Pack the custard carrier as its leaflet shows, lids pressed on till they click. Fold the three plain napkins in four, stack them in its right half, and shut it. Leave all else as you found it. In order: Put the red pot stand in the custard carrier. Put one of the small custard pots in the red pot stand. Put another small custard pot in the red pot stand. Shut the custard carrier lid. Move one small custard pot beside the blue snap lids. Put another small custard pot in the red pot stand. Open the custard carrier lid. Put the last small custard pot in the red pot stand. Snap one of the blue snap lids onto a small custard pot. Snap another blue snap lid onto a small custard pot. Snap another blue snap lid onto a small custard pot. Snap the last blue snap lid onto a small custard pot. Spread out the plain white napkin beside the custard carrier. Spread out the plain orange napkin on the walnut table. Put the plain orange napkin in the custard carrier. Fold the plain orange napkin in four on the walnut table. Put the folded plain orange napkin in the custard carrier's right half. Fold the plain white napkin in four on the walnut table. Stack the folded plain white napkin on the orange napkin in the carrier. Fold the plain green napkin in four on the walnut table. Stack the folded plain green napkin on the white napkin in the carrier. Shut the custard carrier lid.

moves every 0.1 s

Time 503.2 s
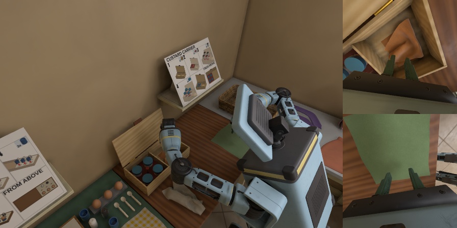C540 R611758508500600499575500434047e681704542 L499762476500600500600500505026e514710401

L496503499500515500500
L496502500500515500496
L496502500500514500500
L497503499500515501500
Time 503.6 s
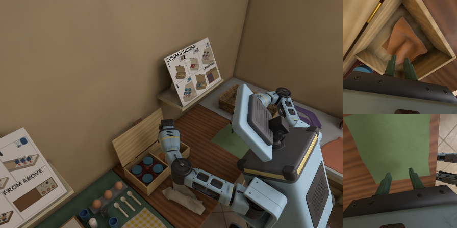C540 R611758508500600499575500434047e681704542 L497764476500600500598500482022e514711401

L497503499500515501500
L496502499500515500496
L496502500500515500500
L497502500500515500500
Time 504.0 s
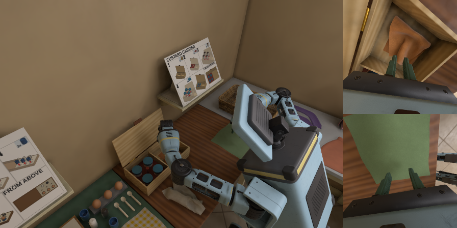C540 R611758508500600499575500434047e681704542 L495765476500600500591500460018e514712401

L497502499500515500500e499498500
L496503499500515500497
L496502499500514501500
L497501499500513500500
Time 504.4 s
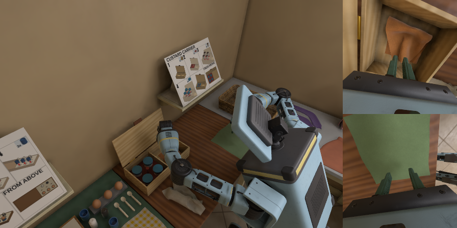C540 R611758508500600499575500434047e681705542 L494766476499600500580501440015e514712401

L498502499500509500500
L498501500500506500500
hold
hold
hold
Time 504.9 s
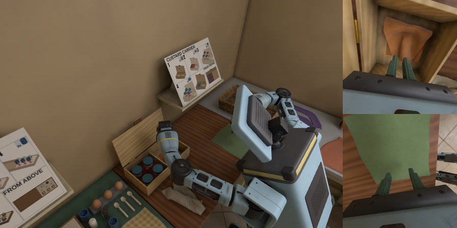C540 R611758508500600499575500434047e681705542 L493766475500600500575500434015e514712401

L500505499
L499510498
L497514498
L497517498
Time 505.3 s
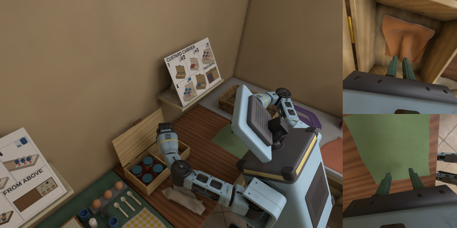C540 R611758508500600499575500434047e681705542 L493770475500600500575500434015e514714400

L498517498
L499514499
L500511500
L501510500
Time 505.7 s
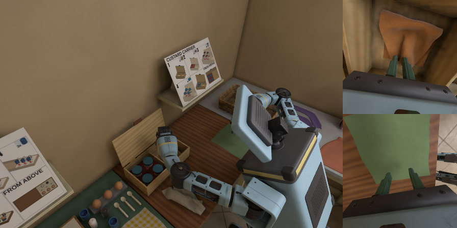C540 R611758508500600499575500434047e681705542 L492776474500600500575500434015e514718400

L500508500e501500500
L499506500
hold
hold
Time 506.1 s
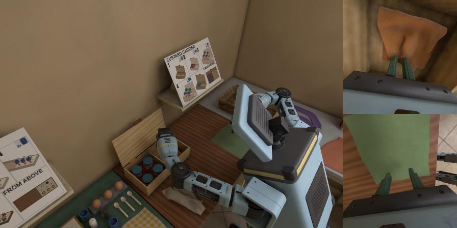C540 R611759508500600499575500434047e681704542 L492779474500600500575500434015e514718400

hold
L500500500
hold
L500501500
L500502500
hold
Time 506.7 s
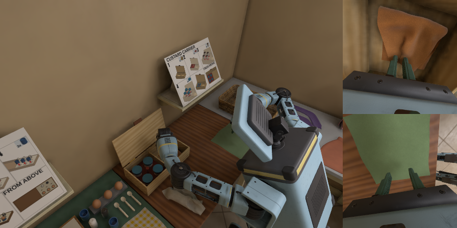C540 R611758508500600499575500434047e681704542 L492779474500600500575500434015e514718400

L500502500
hold
hold
L500502500
hold
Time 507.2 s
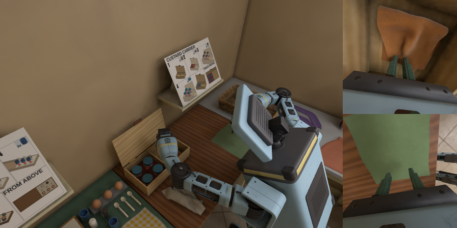C540 R611758508500600499575500434047e681704542 L492780474500600500575500434015e514719400

hold
L500501500500500500497
L500501500500500500496
hold
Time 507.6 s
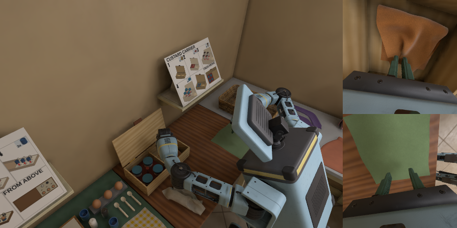C540 R611758508500600499575500434047e681704542 L492780474500600500575500434011e514719400

L500501500500500500503
hold
hold
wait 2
L500501500499500499500
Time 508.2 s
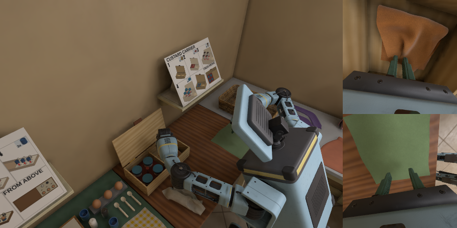C540 R611758508500600499575500434047e681704542 L492780474500600500575500434014e514719400

L500502500498500497500
L500502501497500496500
L500502501496500496500
L500502500497500496500
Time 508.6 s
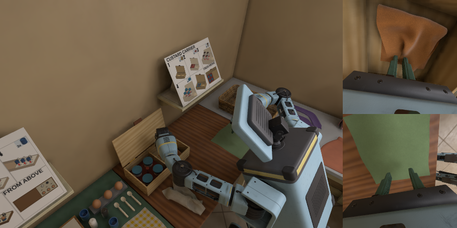C540 R611758508500600499575500434047e681704542 L492780474504600496575494434014e516719405

hold
L500502500500500500507
L500502500501501501500
L500502500501500502507
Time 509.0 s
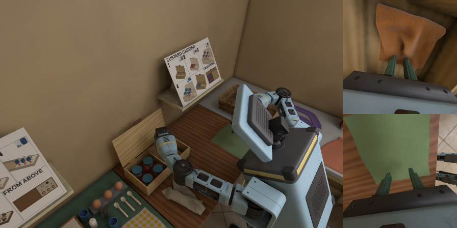C540 R611758508500600499575500434047e681704542 L492780474506600495575492434021e516719405

L499502500501500502500
L499502500501500501508
L500502500501500501500
L500502501501500501507
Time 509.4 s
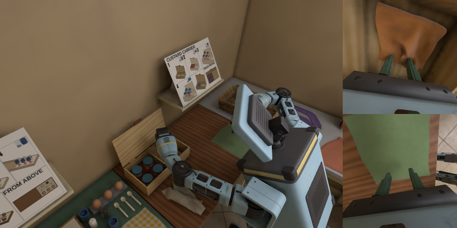C540 R611758508500600499575500434047e681704542 L492780474504600497575495434035e516719403

hold
hold
hold
L499502500501500501507
L500502500
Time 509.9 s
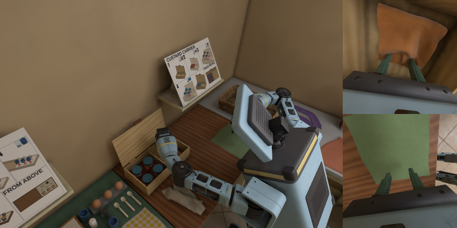C540 R611758508500600499575500434047e681704542 L492780474503600498575496434049e515719403

L500502499501500501506
hold
L501502499500500501507
hold
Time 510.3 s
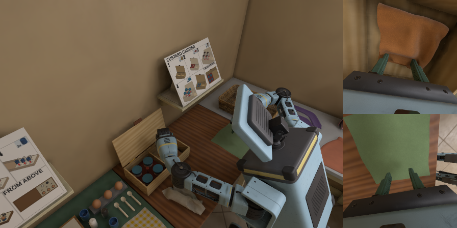C540 R611758508500600499575500434047e681704542 L492780474502600499575498434061e515719401

L501501499501500501507
L501502499
L501502499500500500507
L500502499500500500500
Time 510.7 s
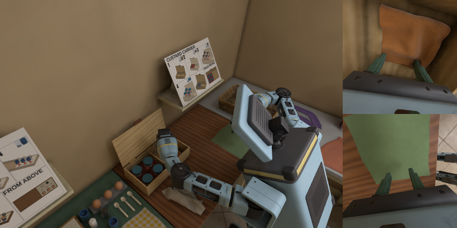C540 R611758508500600499575500434047e681704542 L493780474501600499575499434074e514719400

hold
hold
L500499500
L500497500501500501500
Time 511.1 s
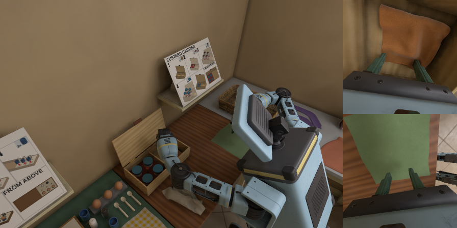C540 R611758508500600499575500434047e681704542 L493780474501600499575499434074e514719400

L500493500
L500488499501500501500
L501484500
L501482499
